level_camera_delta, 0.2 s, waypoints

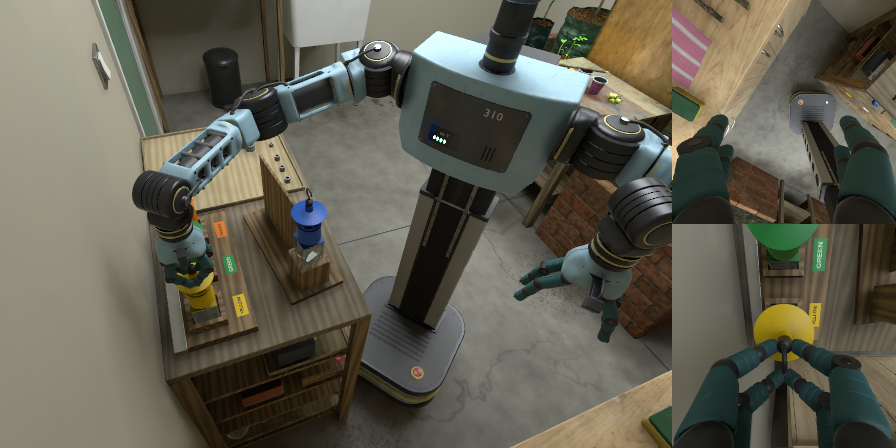R -252 674 466, 0 100 0, 93 0 37, 10, tips 19 -13 131, 19 14 131, -19 5 130, -19 -6 130. L 405 556 345, 0 100 0, -84 0 54, 112, tips 19 66 131, 19 -66 131, -19 -66 131, -19 66 131. Base. Camera 1708, 4 74 68, 100 -5 0

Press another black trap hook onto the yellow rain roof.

R500505500500500500490t500520490i500470482m500473481r500527482 L500500501500500500500 B500500500
